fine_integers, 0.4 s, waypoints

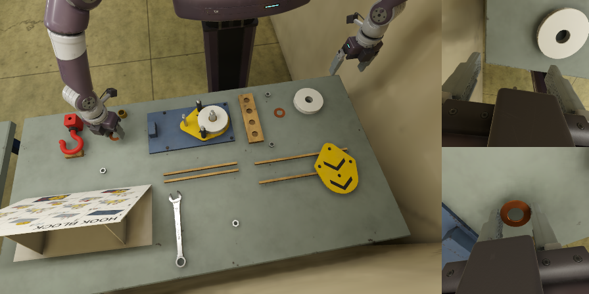R 355 -496 52, 0 0 -100, -33 -94 0, 42. L 279 340 149, 1 0 -100, 0 -100 0, 94. Base. Camera 792 -180 816, -39 6 -92, 15 99 0
35550,-49607,5191,-30959,5328,-18,4214,27919,34030,14924,-31390,-10,-125,9400,0,0,0

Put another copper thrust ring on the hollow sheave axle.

35314,-42604,9882,-30993,4774,117,3253,27902,34094,14908,-31397,-11,-130,9400,4,-1,0
